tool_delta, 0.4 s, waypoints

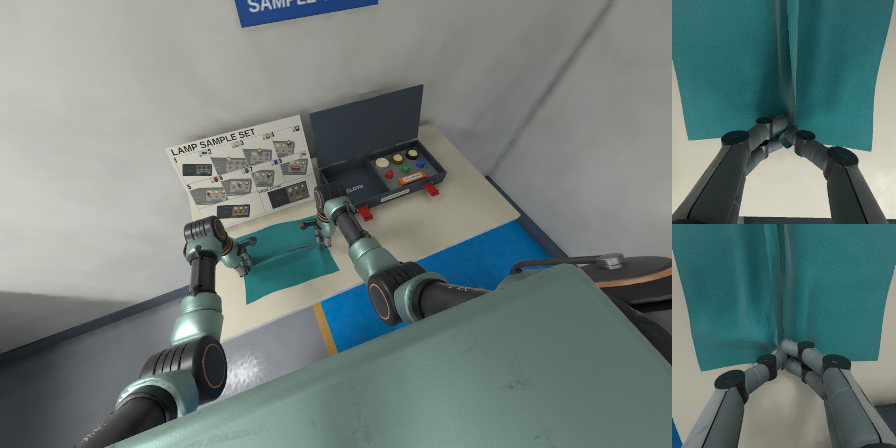R -44 779 433, -13 99 -1, -33 -3 94, 0, tips 0 -5 145, 12 5 147, -12 7 146. L -283 779 343, 12 99 8, 34 3 -94, 0, tips 0 9 146, 12 -3 148, -12 -6 146. Base. Head -20 57. Camera 807, 0 84 54, 100 0 0

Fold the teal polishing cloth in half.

R504499476500503500500t500516492i500486494m500489495 L503499476500503500500t500491496i500510495m500502499 B500500500 E501500
